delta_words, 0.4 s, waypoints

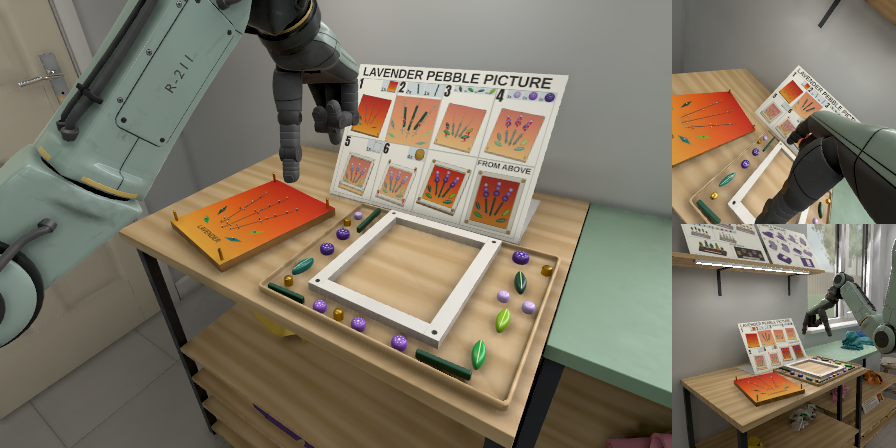R -38 185 498, 0 100 0, 40 0 92, 81, tips 20 -13 148, 20 123 149, 8 52 90, -14 49 80. Base. Camera 416, -3 52 85, 100 6 0

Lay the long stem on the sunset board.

R right 6 down 1 away 12 cw 8 close 22t500514502i500480501m500500500r500500500 B500500500
